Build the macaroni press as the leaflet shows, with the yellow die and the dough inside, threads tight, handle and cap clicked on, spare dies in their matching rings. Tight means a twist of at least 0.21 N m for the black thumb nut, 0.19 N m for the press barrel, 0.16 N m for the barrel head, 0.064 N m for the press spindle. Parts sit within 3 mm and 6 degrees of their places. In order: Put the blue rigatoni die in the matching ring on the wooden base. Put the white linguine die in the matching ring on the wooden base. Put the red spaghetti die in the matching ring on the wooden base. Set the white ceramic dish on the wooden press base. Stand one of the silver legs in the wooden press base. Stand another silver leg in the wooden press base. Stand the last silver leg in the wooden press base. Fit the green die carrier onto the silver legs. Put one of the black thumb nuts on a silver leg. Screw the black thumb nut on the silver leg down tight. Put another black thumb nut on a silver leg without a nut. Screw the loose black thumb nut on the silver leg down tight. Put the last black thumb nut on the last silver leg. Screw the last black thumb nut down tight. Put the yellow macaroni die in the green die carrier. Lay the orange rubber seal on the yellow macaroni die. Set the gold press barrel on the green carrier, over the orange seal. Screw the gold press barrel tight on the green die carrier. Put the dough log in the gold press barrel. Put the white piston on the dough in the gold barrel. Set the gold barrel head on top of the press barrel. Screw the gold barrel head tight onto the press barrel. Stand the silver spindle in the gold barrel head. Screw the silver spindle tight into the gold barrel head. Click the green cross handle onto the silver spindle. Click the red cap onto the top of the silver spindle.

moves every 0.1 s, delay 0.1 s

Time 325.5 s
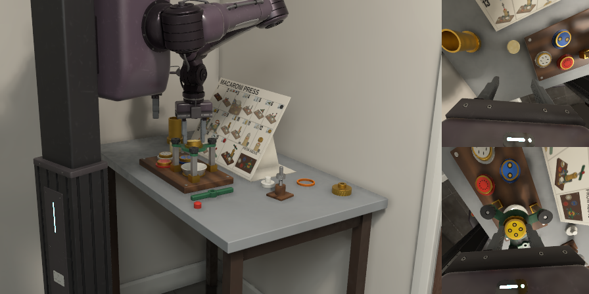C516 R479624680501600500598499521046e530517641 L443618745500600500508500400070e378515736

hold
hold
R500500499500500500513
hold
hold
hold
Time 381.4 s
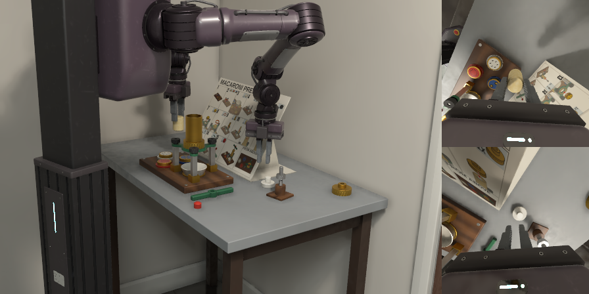C516 R534636667500600500595500470016e550525607 L463618735501600500545499590035e396516737

L510465461500501500497
L510466460499501500496e516477492
L510468459499501500509e520472489
L511469458e521470486
L511471457500501500509e523475485
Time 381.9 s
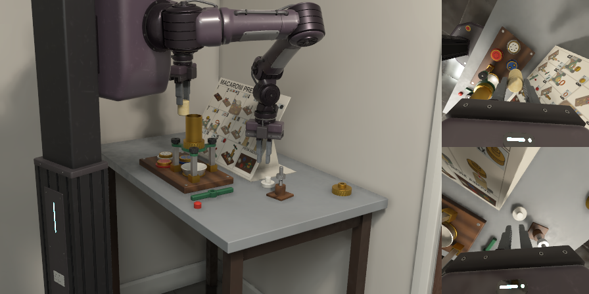C516 R534636667500600500595500470016e550525607 L469599714500600500545500589034e402504733

L511473456e524480485
L512475455e524477482
L512479454e526480480
L511485455e526488482
L508497466
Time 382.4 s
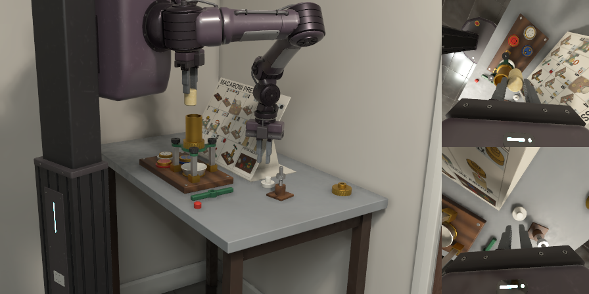C516 R534636667500600500595500470016e550525607 L476585690500600500546500589035e415491724

L505508479
L501511490499501500500
L499508498
L498503500500500500500
hold
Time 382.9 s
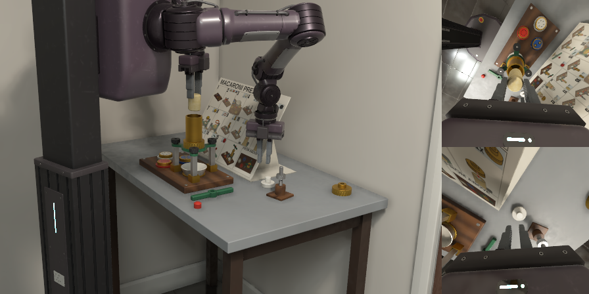C516 R534636667500600500595500470016e550525607 L479587680500600500547500588035e423492721

L499499499
hold
hold
hold
hold
hold
